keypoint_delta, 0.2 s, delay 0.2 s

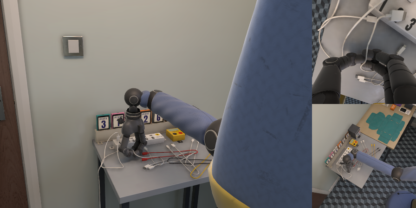R -81 581 1035, -1 100 -1, 65 1 76, 0, tips 0 -6 157, 15 3 159, -15 2 159. Base. Camera 602, 1 31 95, 100 -4 0

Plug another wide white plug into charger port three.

R514504461504500499502500501t500504498i500496498m500496498 B500500500
